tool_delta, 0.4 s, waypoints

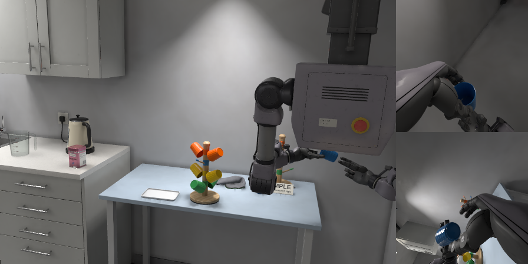R 677 466 1536, -88 -38 28, 23 16 96, 70, tips 15 4 125, 24 89 126, 5 89 126, -11 40 66, -27 37 59. L 588 429 1565, 90 4 -44, -42 39 -82, 50, tips 15 -13 124, 23 -79 126, 5 -79 126, -12 -43 56, -28 -40 50. Base. Camera 1568, 1 22 98, 100 -3 0

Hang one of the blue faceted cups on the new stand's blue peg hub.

R500500508501500500498t500502500i500499500m500497500r500500500l500500500 L499501500500501499486t501488499i500506499m500507499r500500500l500500500 B500500500
